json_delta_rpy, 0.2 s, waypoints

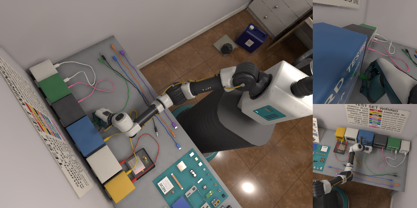R 466 -657 24, 39 -16 -90, -38 -92 0, 0, tips 17 35 105, 19 57 108, 7 44 64, -9 41 57, -21 40 53. Base. Camera 591 -435 1118, -35 0 -94, -51 84 18

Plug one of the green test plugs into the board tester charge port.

{"arm": {"position": {"x": -0.5, "y": -0.2, "z": 4.4}, "rotation": {"roll": 0.0, "pitch": -0.1, "yaw": 0.1}, "grip": 0.01, "thumb": {"thumb_x": 2.6, "thumb_y": 16.3, "thumb_z": -9.1}, "index": {"index_x": 4.0, "index_y": -17.0, "index_z": -11.0}, "middle": {"middle_x": 0.0, "middle_y": 1.0, "middle_z": -1.8}, "ring": {"ring_x": -0.5, "ring_y": 0.5, "ring_z": -0.7}, "little": {"little_x": 0.2, "little_y": 0.5, "little_z": -1.0}}, "base": {"forward": 0.1, "left": 0.0, "turn_left": 0.0}}
